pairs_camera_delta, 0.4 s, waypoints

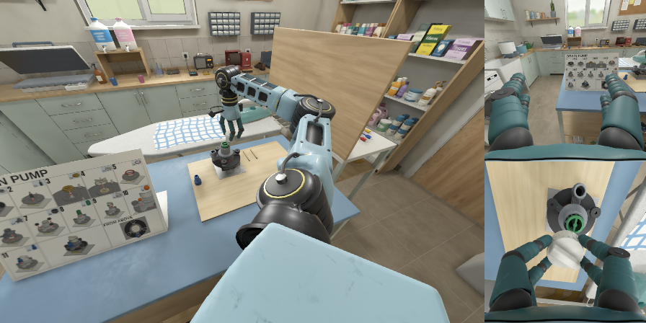R -45 -118 689, 0 74 67, -53 -57 63, 35, tips 19 -26 130, 19 26 131, -19 26 131, -19 -26 131. L -440 352 -59, -44 -55 71, 90 -25 37, 112, tips 19 66 131, 19 -66 131, -19 -66 131, -19 66 131. Base. Head -65 42. Camera 1423, 0 -74 -67

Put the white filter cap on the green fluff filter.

R: position x=-33 y=-2 z=-1 rotation rx=-0.1 ry=-5.3 rz=-4.7 grip=-15 thumb thumb_x=+0 thumb_y=+6 thumb_z=-1 index index_x=+0 index_y=-11 index_z=-3 middle middle_x=+0 middle_y=-12 middle_z=-3 ring ring_x=+0 ring_y=+12 ring_z=-3 | L: position x=+0 y=+0 z=+0 rotation rx=+0.1 ry=+0.0 rz=+0.1
